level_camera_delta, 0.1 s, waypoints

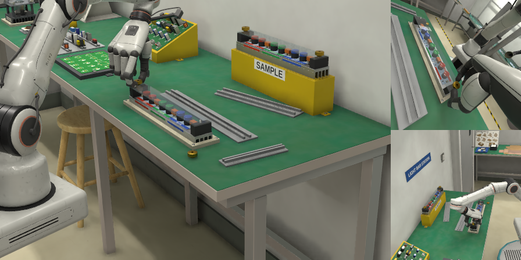R -194 628 1817, -2 100 -3, -36 -3 -93, 14, tips 25 41 155, 24 92 157, 8 62 105, -14 57 93, -31 56 84. Base. Camera 688, -1 39 92, 100 3 0

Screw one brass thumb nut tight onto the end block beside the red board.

R499500500498473499501t500499500i500499500m500500500r500501501l500500500 B500500500
